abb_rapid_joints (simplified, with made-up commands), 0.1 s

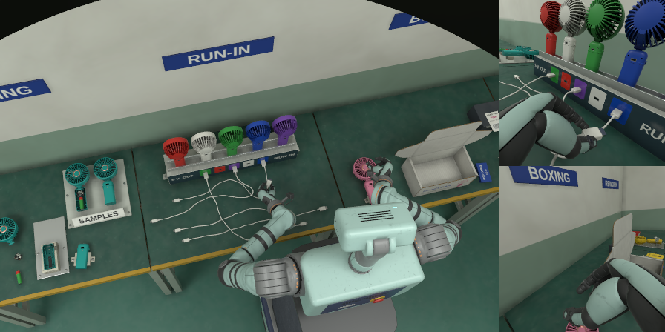R joints 8 40 -31 144 117 126 -96, 392 -248 255, 75 25 -62, 31 -95 -1, 14, tips 13 21 105, 13 58 105, 6 37 62. L joints 16 26 -56 99 120 85 -51, 456 120 66, 71 -41 -57, -48 -88 2, 4, tips 13 -29 104, 13 -53 106, 6 -38 53. Torso joints 373. Base. Camera -228 397 1894, 39 -11 -91, -23 -97 2
T_ROB_R: MoveAbsJ [8.0,40.1,-30.9,143.7,117.4,125.8,-95.8], v10, fine, tool0;
T_ROB_R: g_MoveTo 13.9;
T_ROB_R: Set_thumb [12.9,21.1,104.8];
T_ROB_R: Set_index [13.1,58.2,104.9];
T_ROB_R: Set_middle [5.6,36.9,61.9];
T_ROB_L: MoveAbsJ [16.4,25.7,-55.8,99.1,119.8,85.3,-51.2], v10, fine, tool0;
T_ROB_L: g_MoveTo 3.7;
T_ROB_L: Set_thumb [12.9,-28.8,104.4];
T_ROB_L: Set_index [13.0,-52.7,105.7];
T_ROB_L: Set_middle [5.5,-37.5,52.9];
Set_torso [372.8];
Set_base [0.0,0.0,0.0];

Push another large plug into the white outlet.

T_ROB_R: g_MoveTo 14.1;
T_ROB_R: Set_thumb [13.0,21.1,104.9];
T_ROB_R: Set_index [13.0,58.1,104.9];
T_ROB_R: Set_middle [5.5,37.2,61.1];
T_ROB_L: MoveAbsJ [16.9,23.1,-52.6,95.7,116.2,92.3,-52.3], v150, fine, tool0;
T_ROB_L: g_MoveTo 0.0;
T_ROB_L: Set_thumb [14.8,-45.7,98.4];
T_ROB_L: Set_index [15.7,-36.0,99.8];
T_ROB_L: Set_middle [5.5,-37.6,53.3];
